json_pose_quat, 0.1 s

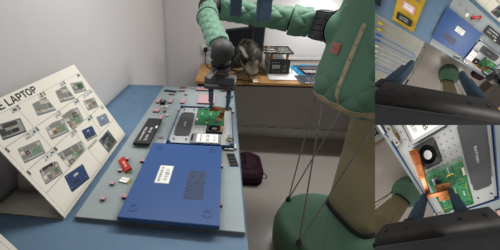R 639 -1 85, 0 0 -100, 88 -48 0, 53. L 740 462 445, 0 0 -100, 0 -100 0, 110. Base. Camera 921 911 467, -15 -89 -44, -98 17 -1
{"right": {"position": [0.639, -0.001, 0.085], "rotation": [0.001, 0.860, 0.510, -0.003], "gripper": 0.053}, "left": {"position": [0.740, 0.462, 0.445], "rotation": [0.000, -1.000, -0.001, 0.001], "gripper": 0.110}, "base": [0.000, 0.000, 0.000]}

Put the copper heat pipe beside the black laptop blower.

{"right": {"position": [0.636, 0.016, 0.075], "rotation": [-0.002, 0.818, 0.576, -0.001], "gripper": 0.043}, "base": [0.000, 0.000, 0.001]}
